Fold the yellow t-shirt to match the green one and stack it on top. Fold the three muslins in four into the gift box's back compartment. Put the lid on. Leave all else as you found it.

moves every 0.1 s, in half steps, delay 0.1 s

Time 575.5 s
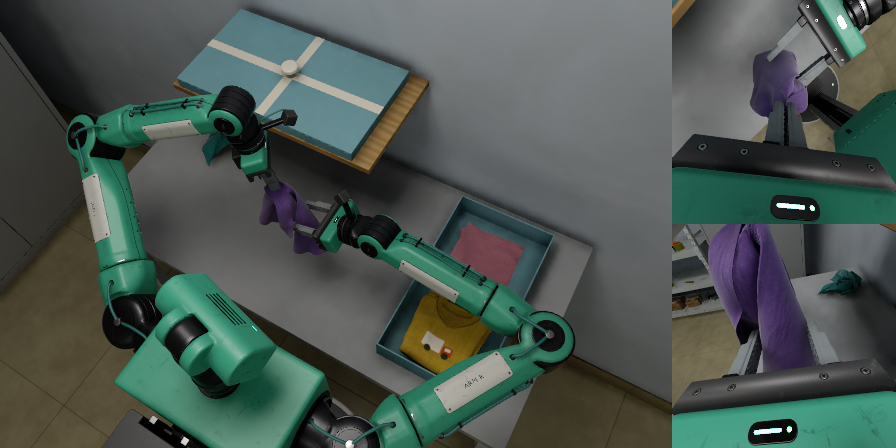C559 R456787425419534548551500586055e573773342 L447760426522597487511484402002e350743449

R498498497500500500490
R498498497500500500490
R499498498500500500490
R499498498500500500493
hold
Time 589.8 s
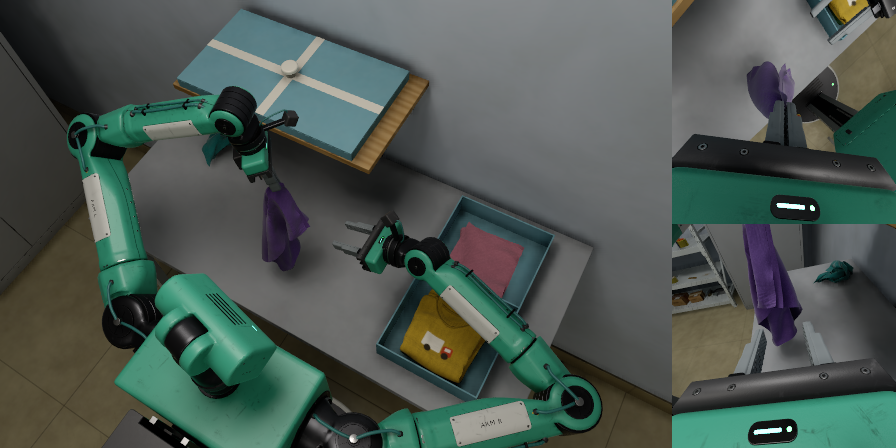C559 R479788412419534547551500586046e582785316 L447760426522597487511484402002e350742449

hold
hold
hold
hold
hold
R500500500498498504500
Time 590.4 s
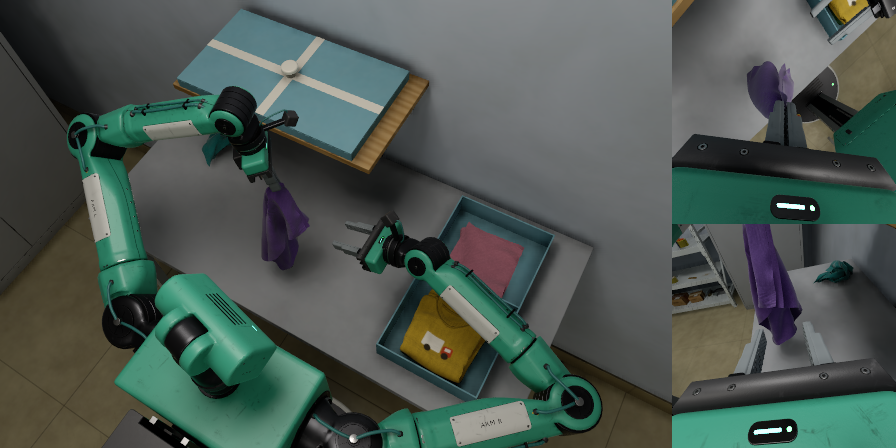C559 R479788412419534547551500586046e582785316 L447760426522597487511484402002e350742449

R500504504491496508500
R498506508486492513500
R495506512482490517497
R491508512479488519500
R486508513479486519500e486530536
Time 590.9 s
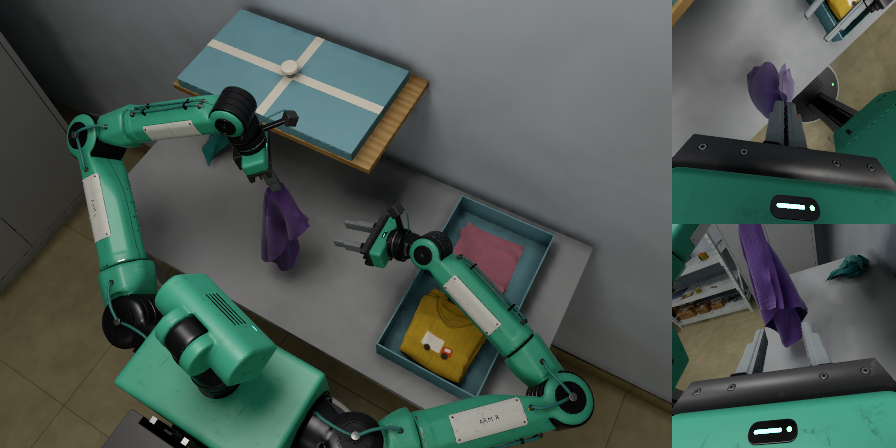C559 R479790414413530538544516588043e580790319 L447760426522597487511484402002e350742449

R479506512477486520500e484528540
R477506511477488520500
R474506511479488519500
R471506510479488519497
R465504511481490516500
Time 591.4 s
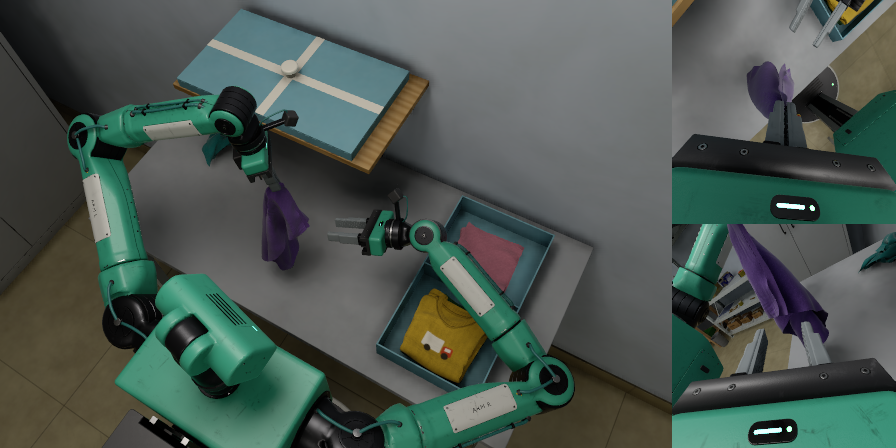C559 R473792418404519521528541587042e576799329 L447760426522597487511484402002e350743449

R463504508487492510500
R464504505494496506500e476532530
R469502502e482528520
R481500499e492512510
Re498502504
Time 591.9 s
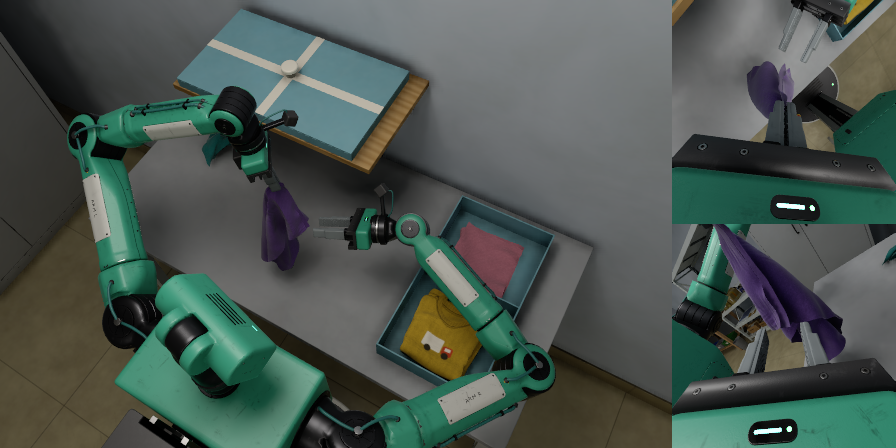C559 R464793420402514515520550584040e570806337 L447760426522597487511484402002e350743449

hold
hold
R490500499500500500497
R479502500500500500496
R473502502
R470500501
